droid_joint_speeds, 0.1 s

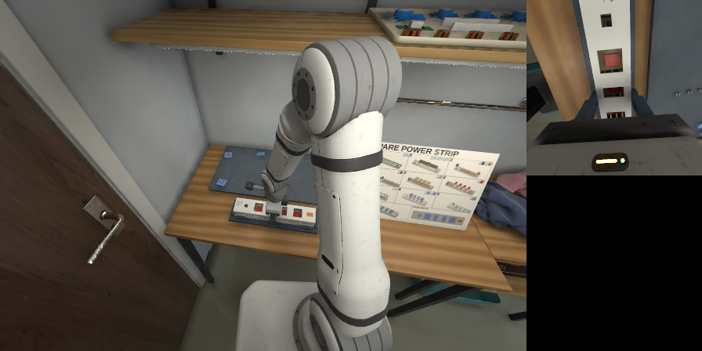R joints -21 24 136 -17 14 -45, 428 127 63, 15 -2 -99, 98 -13 15, 57. Torso joints 456. Base. Camera 2 153 726, 67 3 -74, 4 -100 0

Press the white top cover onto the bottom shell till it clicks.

[0.05, 0.03, -0.09, 0.43, 0.11, -0.49, 0.57, 0.000, 0.000, 0.000, 0.00]
